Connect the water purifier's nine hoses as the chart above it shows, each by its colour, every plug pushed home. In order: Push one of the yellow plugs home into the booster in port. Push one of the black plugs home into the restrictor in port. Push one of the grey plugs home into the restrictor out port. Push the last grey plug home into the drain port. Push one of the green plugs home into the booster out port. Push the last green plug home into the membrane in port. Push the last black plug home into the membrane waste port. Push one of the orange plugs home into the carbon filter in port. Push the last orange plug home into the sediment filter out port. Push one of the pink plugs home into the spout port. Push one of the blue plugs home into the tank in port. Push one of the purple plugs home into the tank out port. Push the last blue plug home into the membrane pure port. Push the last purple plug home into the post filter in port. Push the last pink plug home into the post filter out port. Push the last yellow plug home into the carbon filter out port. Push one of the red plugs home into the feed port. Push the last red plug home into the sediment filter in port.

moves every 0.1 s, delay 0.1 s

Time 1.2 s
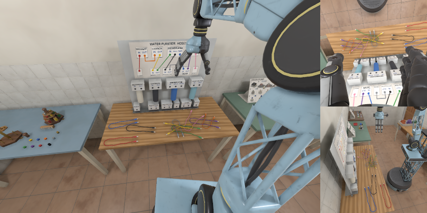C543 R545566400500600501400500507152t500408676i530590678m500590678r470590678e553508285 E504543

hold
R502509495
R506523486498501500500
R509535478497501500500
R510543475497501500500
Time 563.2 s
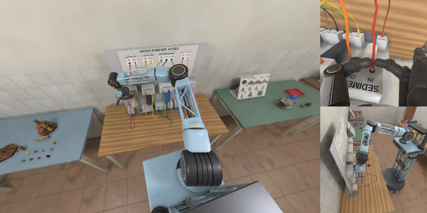C550 R421683431507596525402512482007t500482658i530608670m500513660r470594676e528599395 E484550

hold
hold
hold
hold
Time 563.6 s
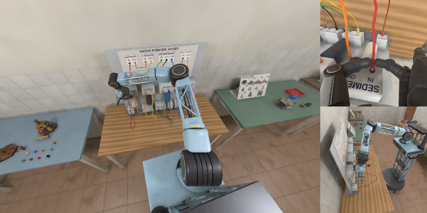C550 R421684431507596527403512481007t500482658i530608670m500513660r470594676e529599395 E484550

hold
hold
R500500502
R499501504
R499502505
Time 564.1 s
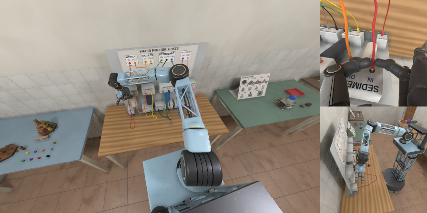C550 R421684432507596527403512481007t500482658i530608670m500513660r470594676e529599395 E484550

R499503506
R500503505e499505501
R500502504e499505501
R500501503e499504501
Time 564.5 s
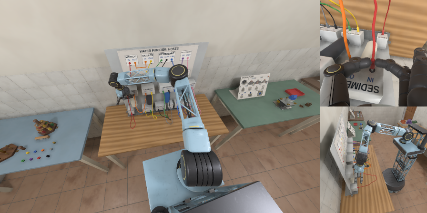C550 R421685434507596526403512481007t500482658i530608670m500512660r470594676e528600395 E484550

R499499503
R499499504
R499500506
R499500507
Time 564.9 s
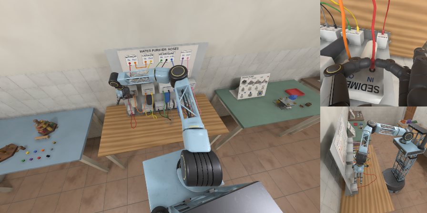C550 R420685435507596526403512481007t500482658i530608670m500512660r470594676e528601395 E484550

R499500507
R499500506501500500500
hold
hold
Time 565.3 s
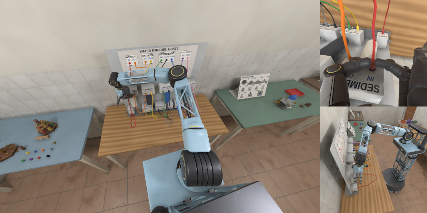C550 R420685436507596527402512481007t500482658i530608670m500512660r470594676e527601395 E484550

R500500503500500500500t500513492m500478485
R500500501t500505498m500492496
R500500500t500499500m500499500
Rm500501500
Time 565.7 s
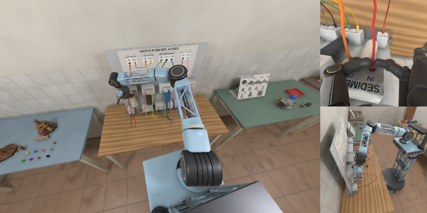C550 R420685436507596527402512482007t500482658i530608670m500512660r470594676e527600395 E484550

R501501498t500499500
R501502495t500498500m500502500
R502502493t500496500i500501499m500504500r500502499
R502502493t500493500i500506496m500507500r500511495
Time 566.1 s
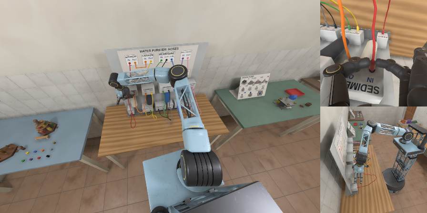C550 R420686434507596527402512482010t500481658i530608670m500514660r470595676e527600395 E484550

R501502492t500496500i500510493r500516491e501503501
R501501493t500499500i500510492r500521488
R501501496r500519487
Ri500505496r500514490
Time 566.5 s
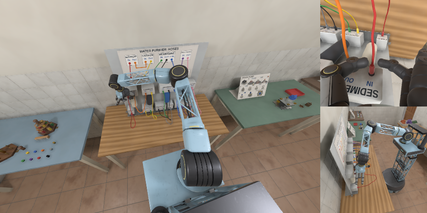C550 R421686431507596527402512482020t500476658i530615665m500520660r470614666e529600395 E484550

Rt500501500
Ri500507495r500504497
Ri500505496
Ri500505495
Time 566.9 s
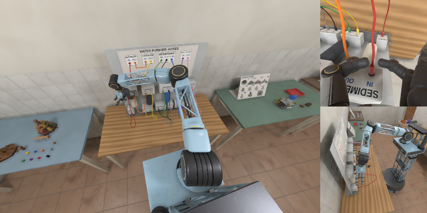C550 R421686431507596527402512482020t500477658i530620662m500520660r470624658e529600395 E484550

Rt500501500i500505496m500499500r500501499
Rt500504500m500495500
Rt500505500
Rt500505500m500494500
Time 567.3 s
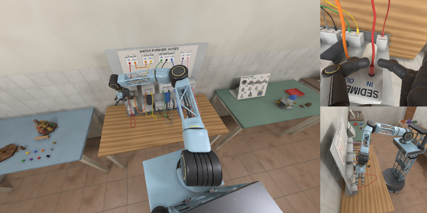C550 R421686431507596527402512482015t500479658i530624657m500518661r470623659e529600395 E484550

Rt500504500m500494500
Rt500504500m500494500
Rm500494500
Rt500504499m500495499
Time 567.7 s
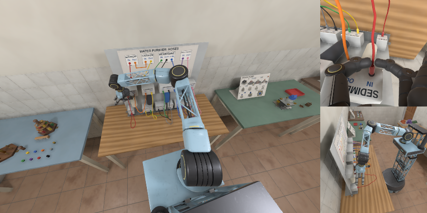C550 R421686431507596527402512482004t500484658i530625657m500511661r470623659e528600395 E484550

Rt500504499m500495499
Rt500505499m500494499
Rt500505499
Rt500505497i500498502m500491495r500501499
Rt500512492i500494505m500481487r500497502
R499500503t500518487i500493506m500472478r500494505
